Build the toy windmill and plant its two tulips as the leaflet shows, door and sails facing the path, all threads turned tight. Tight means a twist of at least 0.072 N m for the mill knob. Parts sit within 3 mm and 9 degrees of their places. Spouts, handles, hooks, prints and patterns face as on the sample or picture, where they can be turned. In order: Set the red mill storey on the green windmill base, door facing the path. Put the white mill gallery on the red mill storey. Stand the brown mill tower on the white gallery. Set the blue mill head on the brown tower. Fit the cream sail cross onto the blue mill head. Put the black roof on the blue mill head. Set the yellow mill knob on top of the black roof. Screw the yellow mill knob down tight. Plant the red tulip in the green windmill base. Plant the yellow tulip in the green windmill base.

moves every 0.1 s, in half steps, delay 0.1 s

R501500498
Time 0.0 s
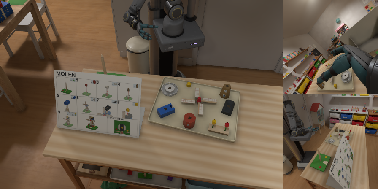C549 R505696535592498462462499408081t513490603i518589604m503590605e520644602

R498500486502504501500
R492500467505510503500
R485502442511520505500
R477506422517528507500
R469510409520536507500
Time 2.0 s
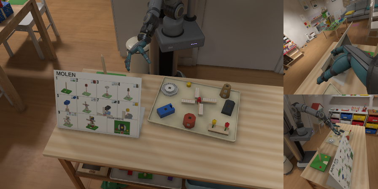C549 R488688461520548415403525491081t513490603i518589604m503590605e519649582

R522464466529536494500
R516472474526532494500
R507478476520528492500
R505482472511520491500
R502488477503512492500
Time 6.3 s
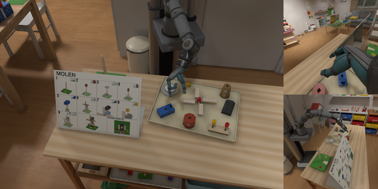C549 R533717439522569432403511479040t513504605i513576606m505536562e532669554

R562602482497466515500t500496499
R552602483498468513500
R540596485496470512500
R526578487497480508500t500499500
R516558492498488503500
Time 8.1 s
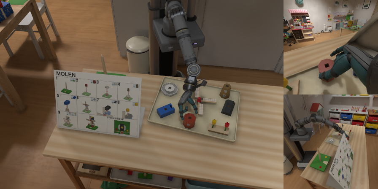C549 R545748435532571437411500455044t513501604i513577606m505537562e537682547

R502522497t500505500i500496500
Rt500504500i500496500
Rt500504500i500496500
Rt500501500i500499500
Rt500506500i500494500m500500499
R497496500t501513499i501487499m500500497
R497482500t501516499i501483499
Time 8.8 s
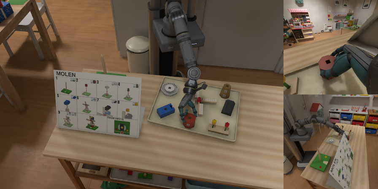C549 R546751434532571437411500455035t513507604i513572605m505537562e537686546

R493462503500502500500t501516499m500500497
R478440514500506500500t501518498i501482498m500500497
R458428529500512500500
R437422544500522500500m500500497
R423424553500532500500
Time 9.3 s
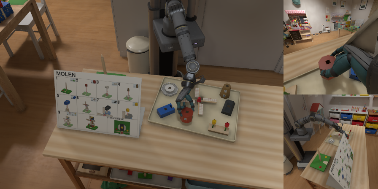C549 R541740437529570435409500459034t513508604i513571605m505537557e535679549

R414426559502538501500
R410430561502540501500m500500498
R409434563502540501500
R406438563500540500500
R405440565500542500500m500501499
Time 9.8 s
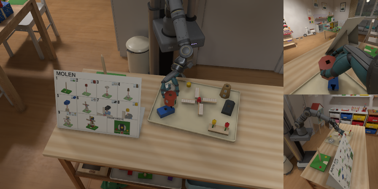C549 R521724450509571430401500487034t513508604i512571605m505537554e532664559

R403442564500542500500
R403444564502542501500
R403446564502542501500
R403448564501542498500
R403448564500542500500
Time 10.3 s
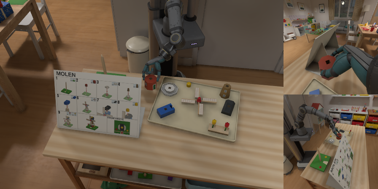C549 R496710467484571431403500523034t513508604i512571605m505538553e529654569

R402448562500540500500
R400450564500540500500
R400452564500540500500
R400456564500540500500
R399458563502542501500
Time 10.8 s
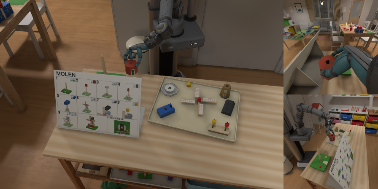C549 R475700481465570438413500550034t513508604i512571605m505538553e526652573

R398460565502542501500
R398464565500540500500
R398466565500540500500
R404476562500538500500
R412486555500534500500
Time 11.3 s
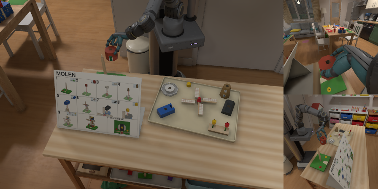C549 R451692496447571453434500575034t513508604i512571605m505538553e521653574

R433502543500522500500
R455514529502512501500
R478514514
R491506506
R497500500499500502500
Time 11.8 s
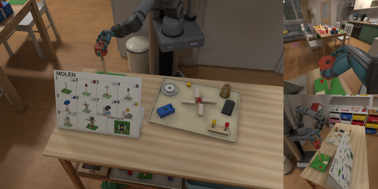C549 R438693504441571461444500583034t513508604i512571605m505538553e516656572

hold
hold
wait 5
R503500500
hold
hold
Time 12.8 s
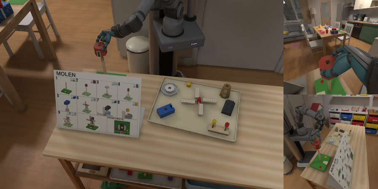C549 R438693504441570461444500583034t513508604i512571605m505538553e516656572

hold
R500508500498500499500
R501518498
R501528498
R501532498
R500534500
